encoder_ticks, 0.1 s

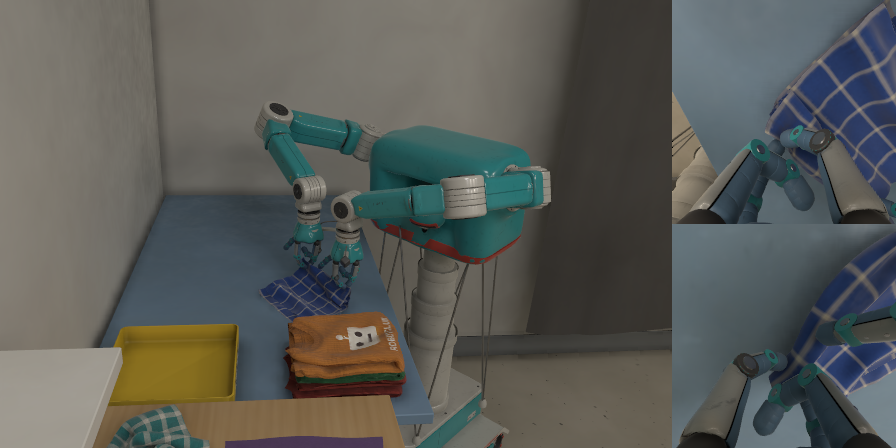R joints 103 50 -102 110 100 -64 81, 426 -146 61, 1 1 -100, 100 -9 0, 2, tips 0 -5 121, -17 0 79, 0 11 124, -98 0 106. L joints 102 25 -92 89 101 -72 -103, 433 0 60, 0 1 -100, 100 -9 0, 0, tips 0 5 121, -17 0 79, 0 -8 122, -98 0 106. Torso joints 354. Base. Camera 1446 894 786, -68 -63 -38, -69 72 4
3224,2616,893,3301,3181,1319,2973,2,0,-5,121,-17,0,79,0,11,124,-98,0,106,3210,2329,997,3061,3193,1226,874,0,0,5,121,-17,0,79,0,-8,122,-98,0,106,354,0,0,2048

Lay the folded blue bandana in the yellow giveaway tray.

3227,2619,897,3297,3189,1313,2965,0,0,1,118,-17,0,80,0,2,120,-98,0,106,3213,2329,1001,3054,3198,1220,868,0,0,1,118,-17,0,79,0,0,118,-98,0,106,354,0,0,2048
